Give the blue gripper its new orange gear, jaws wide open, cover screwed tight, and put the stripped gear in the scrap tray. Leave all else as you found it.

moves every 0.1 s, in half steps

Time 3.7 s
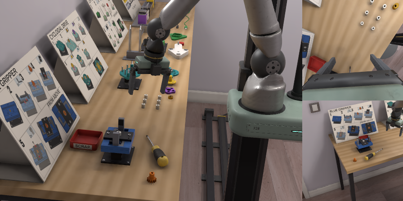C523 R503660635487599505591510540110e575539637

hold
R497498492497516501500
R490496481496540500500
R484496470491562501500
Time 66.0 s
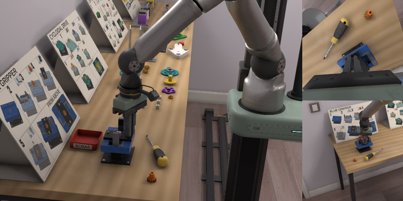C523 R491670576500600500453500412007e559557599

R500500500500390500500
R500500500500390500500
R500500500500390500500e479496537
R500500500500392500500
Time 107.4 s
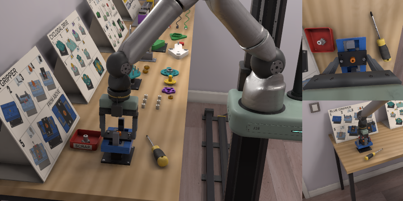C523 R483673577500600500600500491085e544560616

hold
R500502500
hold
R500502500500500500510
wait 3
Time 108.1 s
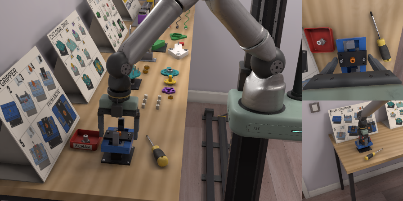C523 R483673577500600500600500491095e544560616

R500496500
R500478500500498500500
R497460501500490500500
R495466502500466500497
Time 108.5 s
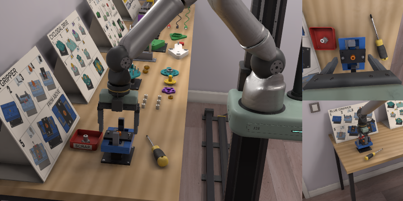C523 R482667577500600500600500498094e545559617

R491482501500440500500
R489494502500426500472e484508526
R487496501500420500460e480510529
R487498501500418500475
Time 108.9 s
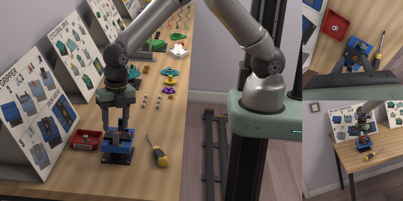C523 R480666577500600500585500552039e542560622

R487498501500418500469
R487500501500416500500
R485502501500414500496
R485504501500416500500
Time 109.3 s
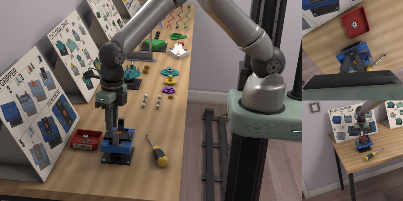C523 R477666577500600500537499593017e538563626

R487506501500418500500
R490508503500432500500
R493510502498448499500
R496514500497472501500
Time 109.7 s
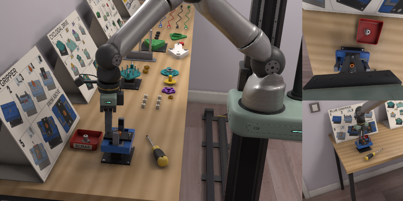C523 R474668578500600500491500600017e534566630

R497518501499492502500
R501514498500498500500
hold
hold
hold
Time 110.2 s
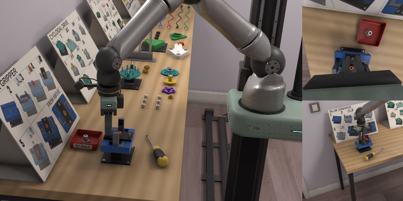C523 R474670578500600500489500599017e533567630

R500500500500500500483
hold
hold
hold
